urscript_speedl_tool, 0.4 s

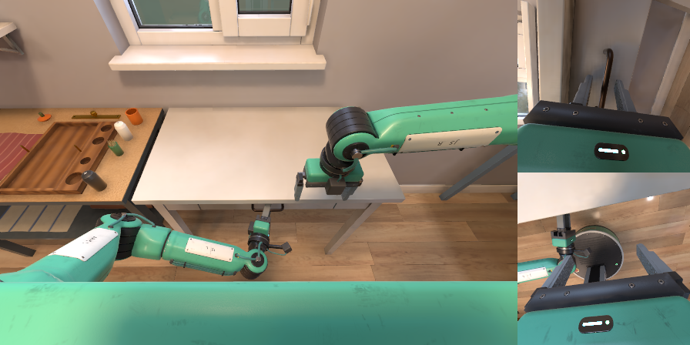R 157 456 267, 0 100 0, 100 0 1, 110. L 34 685 348, 24 16 96, -1 99 -16, 39. Base. Head 0 53. Camera 1377, 0 80 60, 100 0 0

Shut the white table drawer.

speedl(in_tool([-0.001, 0.000, -0.001, 0.00, 0.00, 0.00]), a=5) # right
rq_move(0) # right
speedl(in_tool([-0.002, 0.000, -0.020, 0.00, 0.00, -0.01]), a=5) # left
rq_move(165) # left
set_base([0.000, 0.000, 0.000])
set_head([0.00, 0.00])
